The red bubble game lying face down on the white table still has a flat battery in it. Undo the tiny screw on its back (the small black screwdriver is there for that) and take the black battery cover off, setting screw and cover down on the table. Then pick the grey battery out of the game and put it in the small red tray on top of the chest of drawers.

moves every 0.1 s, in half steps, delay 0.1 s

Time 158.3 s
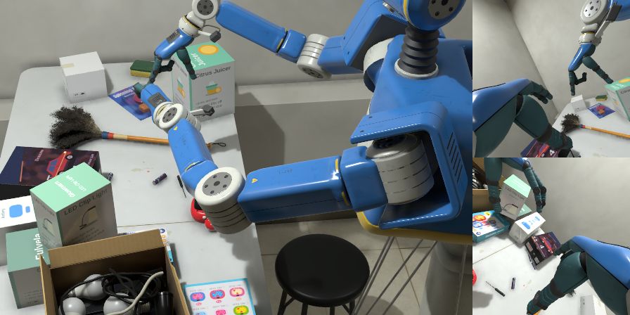C537 R456754674500600500404500471072t515488623i516606624m506543575e553733668 L449751633486576564560558445085t515503624i521403625m504403625e496721510

R502534498e498538500 L502534498e500536504
R502542498e498546498 L502544498e502546504
R502550498e498550498 L502552498e504552506
R502554496e500550496 L502554498e504552506
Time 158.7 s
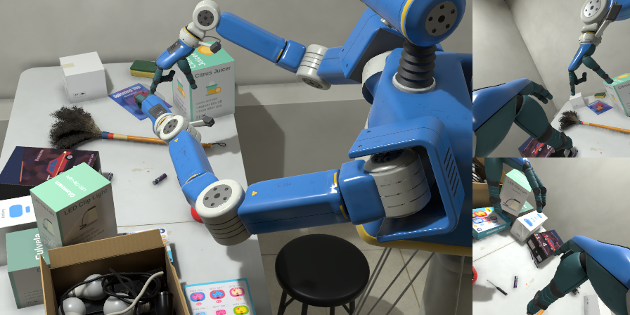C537 R456763674500600500404500471072t515488623i516606624m506543575e553741668 L449760634486576564560558445085t515503624i521403625m504403625e496728510

R502550496e500548498 L502548496e504548506
R502542498e498544498 L502542496e502544504
R502536498e496542500 L502536498e500540504
R502538498e496544500 L502538498e500542504
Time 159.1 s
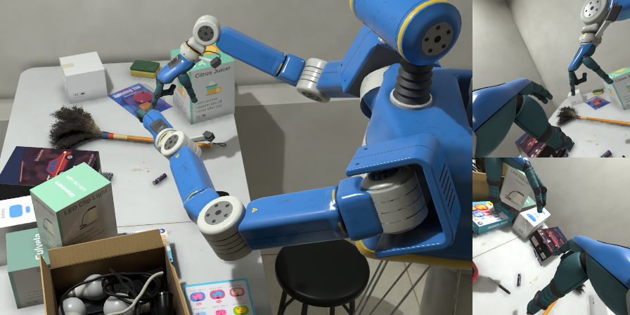C537 R456773674500600500404500471072t515488623i516606624m506543575e554751668 L449770634486576564560558445085t515503624i521403625m504403625e497738511

R502540498e498546500 L502542498e500544504
R502542498e498546498 L502544496e500546504
R502540498e498544498 L502542496e500542504
R502538496e498542500 L502536498e500540504
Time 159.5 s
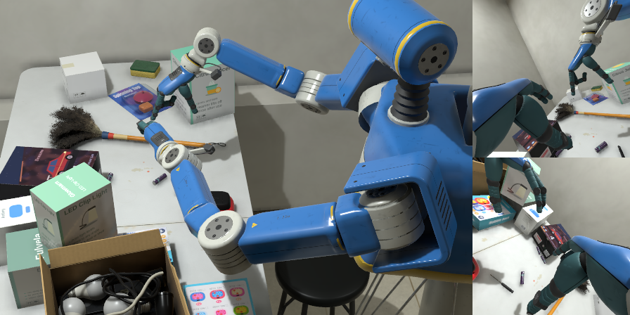C537 R456783674500600500404500471072t515488623i516606624m506543575e554760668 L449780634486576564560558445085t515503624i521403625m504403625e496748511

R502542498e498546500 L502542498e500544506
R502546498e498548498 L502546498e502546504
R502542498e498546498 L502544498e500544504
R502540498e498544500 L502540498e500542504
